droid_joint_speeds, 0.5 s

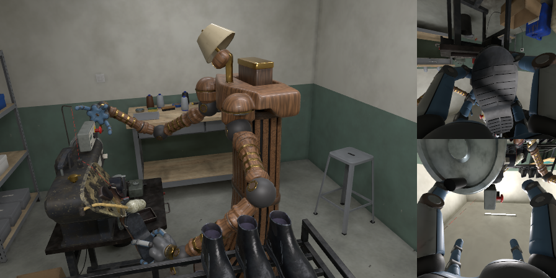R joints 49 56 -39 85 122 -81 -98, 762 -258 1292, 18 98 -1, -70 14 70, 195, tips 0 -108 180, 110 0 179, 0 110 179, -110 0 179. L joints 83 82 -134 99 4 38 4, 573 334 832, 41 -85 -34, 52 52 -68, 96, tips 0 78 178, 36 -9 177, -2 -38 178, -78 15 178. Torso joints 325. Base. Camera 634 1615 1823, -26 -90 -36, -96 29 -4

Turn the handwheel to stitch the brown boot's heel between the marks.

[0.28, -0.37, -0.12, 0.51, -0.09, -0.01, 0.12, 0.00, 0.000, -0.003, -0.002, 0.000, 0.000, 0.000, 0.000, 0.000, 0.000, 0.000, 0.000, 0.000, -0.01, 0.00, 0.00, -0.01, 0.01, 0.00, 0.02, 0.58, 0.000, 0.000, 0.000, 0.000, 0.000, 0.000, 0.002, 0.000, 0.000, -0.002, 0.000, -0.001, -0.001, 0.000, 0.000, 0.000]
